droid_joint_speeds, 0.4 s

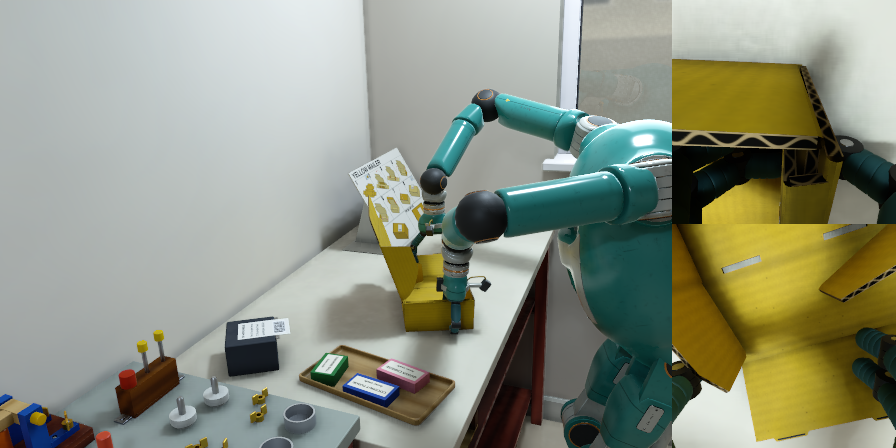R joints 110 62 -117 106 99 -54 64, 450 -223 54, 0 0 -100, 99 -10 0, 99, tips 0 -59 145, 12 57 147, -12 57 147. L joints 94 43 -98 109 76 -64 7, 404 74 -2, 7 -1 -100, -13 99 -1, 3, tips 0 15 127, 12 -6 125, -12 -5 127. Torso joints 467. Base. Camera 394 1382 693, 20 -93 -30, -98 -18 -7

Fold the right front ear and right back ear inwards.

[-0.03, -0.34, 0.15, -0.22, 0.06, -0.09, -0.14, 0.22, 0.000, 0.000, 0.000, 0.000, 0.000, 0.000, 0.000, 0.000, 0.000, 0.00, 0.00, 0.00, 0.00, 0.00, 0.00, 0.00, 1.00, 0.000, 0.000, 0.000, 0.000, 0.000, 0.000, 0.000, 0.000, 0.000, 0.000, 0.000, 0.000, 0.000]
